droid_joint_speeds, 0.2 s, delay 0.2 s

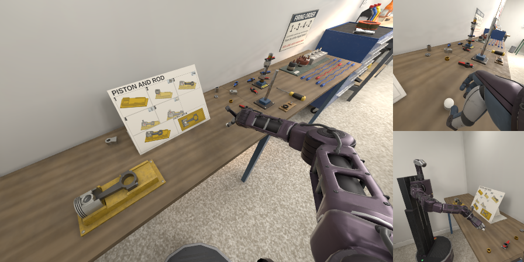R joints 73 43 -95 70 37 -43 116, 672 -269 41, 38 33 -86, 66 -76 0, 23, tips 13 15 90, 13 64 92, 5 37 62, -8 34 56, -18 32 50. Torso joints 646. Base. Camera 131 -13 568, 68 -9 -72, -13 -99 0

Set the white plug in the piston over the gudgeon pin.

[-0.14, -0.21, 0.03, -0.32, -0.07, 0.14, 0.02, 0.71, 0.000, 0.000, 0.000, 0.000, 0.000, 0.000, 0.000, 0.000, 0.000, 0.000, 0.000, 0.000, 0.000, 0.000, 0.000, 0.000, 0.000, 0.000, 0.00]
